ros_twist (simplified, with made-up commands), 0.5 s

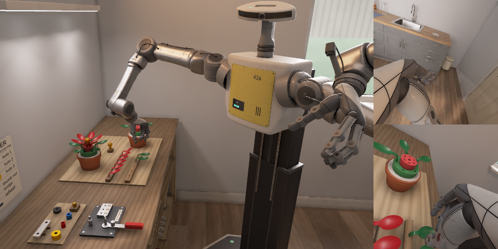R 337 -545 144, 2 2 -100, -95 -32 -2, 22, tips 14 25 135, 25 79 136, 6 48 125, -11 70 132. L 457 451 547, 68 -37 -63, -37 -92 13, 104, tips 9 10 133, 25 -112 135, 6 -113 135, -11 -113 131. Base. Camera 986 729 785, -56 -74 -37, -80 60 2

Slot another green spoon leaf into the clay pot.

right_twist: {linear: {x: 0.009, y: 0.062, z: -0.039}, angular: {x: -0.01, y: -0.01, z: 0.74}}
right_gripper: {position: 0.022}
right_thumb: {thumb_x: 0.000, thumb_y: 0.000, thumb_z: 0.000}
right_index: {index_x: 0.000, index_y: 0.000, index_z: 0.000}
right_middle: {middle_x: 0.000, middle_y: 0.000, middle_z: 0.000}
right_ring: {ring_x: 0.000, ring_y: 0.000, ring_z: 0.000}
left_twist: {linear: {x: 0.000, y: 0.001, z: 0.000}, angular: {x: 0.00, y: 0.00, z: 0.00}}
left_gripper: {position: 0.104}
left_thumb: {thumb_x: 0.000, thumb_y: 0.000, thumb_z: 0.000}
left_index: {index_x: 0.000, index_y: 0.000, index_z: 0.000}
left_middle: {middle_x: 0.000, middle_y: 0.000, middle_z: 0.000}
left_ring: {ring_x: 0.000, ring_y: 0.000, ring_z: 0.000}
cmd_vel: {linear: {x: 0.000, y: 0.000}, angular: {z: 0.000}}
